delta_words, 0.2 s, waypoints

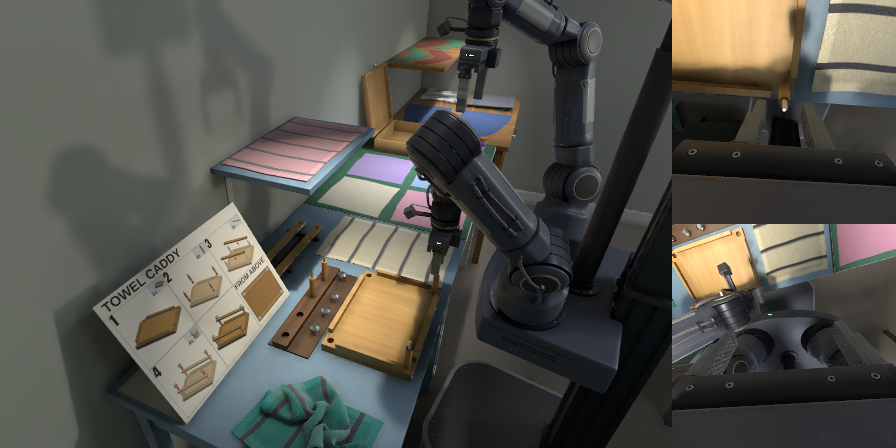R 309 277 959, 0 100 0, 56 0 83, 110. L 263 672 847, 0 100 0, 42 0 91, 40. Base. Camera 794, 0 54 84, 100 0 0

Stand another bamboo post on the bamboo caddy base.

R right 0 tipaway 0 L left 24 up 8 near 3 tipaway 1 tipleft 2
